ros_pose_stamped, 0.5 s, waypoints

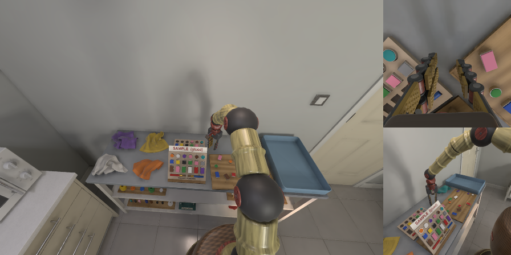R 701 -138 875, 1 0 -100, -83 -56 -1, 31. Base. Camera 61 172 1742, 70 -16 -69, -22 -98 0
pose: {position: {x: 0.7011, y: -0.1376, z: 0.8747}, orientation: {x: -0.882, y: 0.471, z: -0.001, w: 0.003}}
gripper: {position: 0.0314}
base: {forward: 0.0000, left: 0.0000, turn_left: 0.000}

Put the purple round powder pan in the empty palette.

pose: {position: {x: 0.5668, y: -0.2805, z: 0.8784}, orientation: {x: -0.872, y: 0.489, z: 0.001, w: 0.000}}
